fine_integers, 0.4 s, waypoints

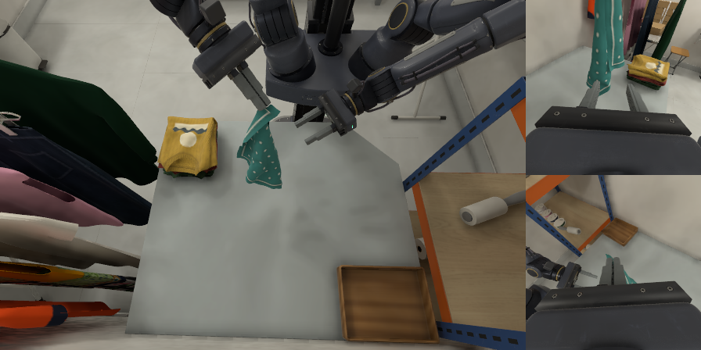R 491 -228 432, 50 62 -61, 70 -70 -13, 1. L 408 -121 218, 40 -85 -35, -90 -43 0, 49. Base. Camera 817 -208 817, -42 -3 -91, -3 100 -2
49090,-22768,43185,-23164,-8784,-10590,140,40794,-12051,21841,18375,-11599,12734,4865,0,0,0

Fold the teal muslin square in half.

48825,-22618,43205,-23159,-8790,-10590,0,40729,-12492,21661,18102,-11513,12884,4565,3,23,0
